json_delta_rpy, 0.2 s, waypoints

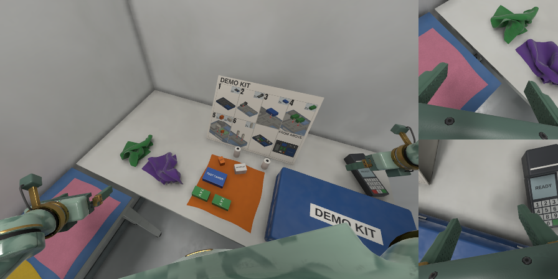R 283 -591 147, 33 -4 -94, -11 -99 1, 81. L 353 298 178, 67 1 -74, -1 -100 -2, 110. Base. Head -12 52. Camera 115 -15 649, 61 -12 -78, -20 -98 0

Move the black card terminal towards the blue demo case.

{"right": {"position": {"x": -8.3, "y": -43.2, "z": -3.3}, "rotation": {"roll": 0.3, "pitch": 1.5, "yaw": -0.5}, "grip": 0.78}, "left": {"position": {"x": 0.0, "y": 0.2, "z": -0.1}}}
